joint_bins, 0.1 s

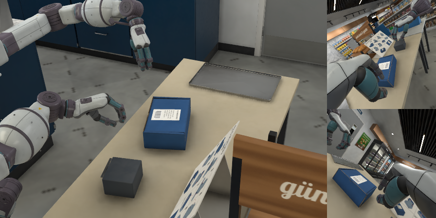R joints 130 38 -93 125 21 -62 82, 750 75 177, 52 25 -82, 73 36 58, 14, tips 21 41 153, 30 75 155, 5 76 154. L joints 132 75 -84 90 121 -66 -42, 750 453 198, 9 -13 -99, -59 79 -16, 30, tips 21 -32 153, 30 -83 154, 6 -83 154. Torso joints 278. Base. Camera 1236 -1097 1084, -21 80 -57, 97 22 -4

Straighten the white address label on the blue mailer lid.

done
